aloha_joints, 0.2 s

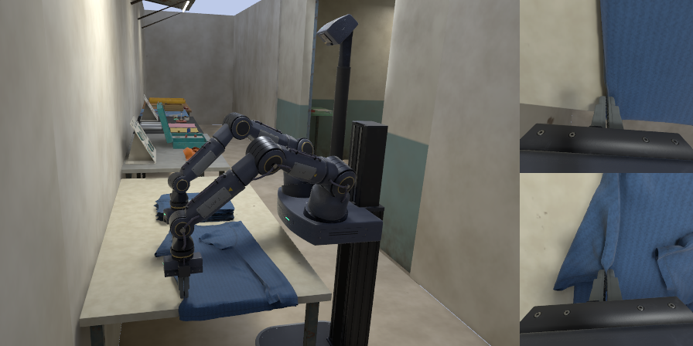R joints -26 76 -22 63 4 50 89, 583 -25 46, 0 0 -100, -95 -31 0, 3. L joints 18 64 1 62 -26 52 -88, 589 347 29, -2 0 -100, -100 -6 2, 2. Torso joints 591. Base. Camera 651 1474 706, -24 -94 -26, -97 23 4
[0.312, 1.120, 0.017, 1.074, -0.459, 0.911, -1.537, 0.02, -0.460, 1.319, -0.391, 1.096, 0.063, 0.867, 1.548, 0.03, 0.591, 0.000, 0.000, 0.000]

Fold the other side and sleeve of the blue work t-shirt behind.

[0.314, 1.066, 0.020, 1.142, -0.461, 0.882, -1.536, 0.00, -0.472, 1.248, -0.387, 1.154, 0.044, 0.879, 1.495, 0.00, 0.591, 0.000, 0.000, 0.000]
